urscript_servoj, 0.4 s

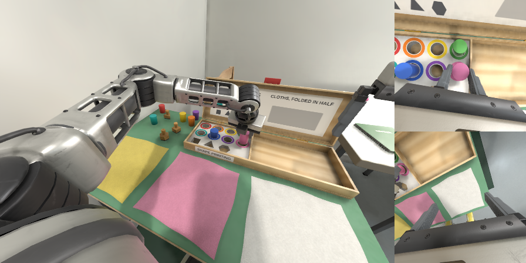R joints 123 27 -101 85 -61 97 -123, 452 -112 249, 0 0 -100, 0 -100 0, 110. L joints 96 35 -99 95 -113 71 68, 570 146 81, 50 2 -87, 4 -100 0, 37. Torso joints 232. Base. Head 36 36. Camera 111 51 401, 65 48 -59, 59 -81 0
servoj([2.1518, 0.4726, -1.7697, 1.4842, -1.0661, 1.6924, -2.1509]) # right
rq_move(0) # right
servoj([1.6819, 0.6159, -1.7335, 1.6624, -1.9712, 1.2387, 1.1871]) # left
rq_move(170) # left
set_torso([0.232])
set_base([0.000, 0.000, 0.0000])
set_head([0.6285, 0.6293])

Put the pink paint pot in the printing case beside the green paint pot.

servoj([1.6620, 0.6146, -1.7418, 1.6600, -1.9914, 1.2225, 1.1966]) # left
rq_move(181) # left
set_base([0.000, 0.000, -0.0002])
set_head([0.6269, 0.6309])
